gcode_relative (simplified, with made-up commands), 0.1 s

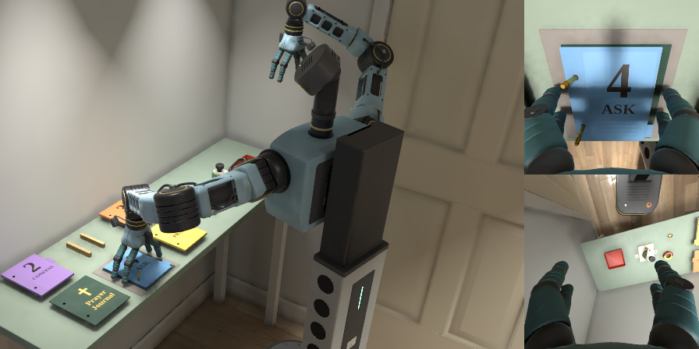R 406 -269 415, 0 0 -100, 0 100 0, 112, tips 19 -66 131, 19 66 131, -19 66 131, -19 -66 131. L 309 425 19, 0 0 -100, 23 -97 0, 112, tips 19 74 126, 19 -74 126, -19 -74 126, -19 74 127. Base. Camera -856 1266 1104, 58 -66 -48, -72 -69 8

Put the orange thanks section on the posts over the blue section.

T2 G91 G1 X-0.2 Y-0.5 Z1.4
